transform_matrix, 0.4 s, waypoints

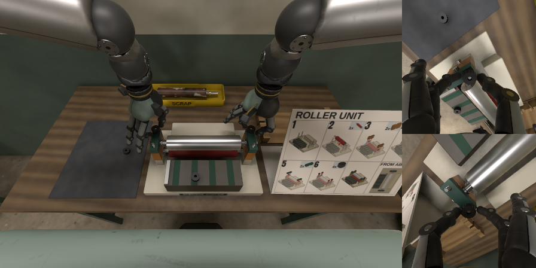R 446 -163 135, -1 0 -100, 61 79 -1, 29, tips 0 -25 145, 23 83 143, 0 22 146, -23 86 141. L 444 148 135, 0 1 -100, 79 -61 0, 30, tips 0 25 145, 23 -84 143, 0 -23 147, -23 -84 142. Base. Head 0 55. Camera 126 0 559, 57 0 -82, 0 -100 0
right matrix: -0.794 0.608 -0.010 0.446 0.608 0.794 -0.001 -0.163 0.008 -0.007 -1.000 0.135; gripper: 0.029; thumb: 0.000 -0.025 0.145; index: 0.023 0.083 0.143; middle: 0.000 0.022 0.146; ring: -0.023 0.086 0.141
left matrix: 0.611 0.792 0.001 0.444 0.792 -0.611 0.005 0.148 0.005 -0.003 -1.000 0.135; gripper: 0.030; thumb: 0.000 0.025 0.145; index: 0.023 -0.084 0.143; middle: 0.000 -0.023 0.147; ring: -0.023 -0.084 0.142
base: 0.000 0.000 0.000
head: 0.000 0.959

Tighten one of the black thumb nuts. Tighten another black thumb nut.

right matrix: -0.983 -0.181 -0.011 0.446 -0.181 0.983 0.001 -0.164 0.010 0.002 -1.000 0.136; gripper: 0.034; thumb: 0.000 -0.027 0.145; index: 0.023 0.099 0.133; middle: 0.000 0.024 0.146; ring: -0.023 0.098 0.133
left matrix: -0.178 0.984 0.003 0.445 0.984 0.178 0.006 0.147 0.005 0.004 -1.000 0.135; gripper: 0.036; thumb: 0.000 0.028 0.145; index: 0.023 -0.101 0.131; middle: 0.000 -0.026 0.147; ring: -0.023 -0.101 0.130
base: 0.000 0.001 0.000
head: 0.005 0.960
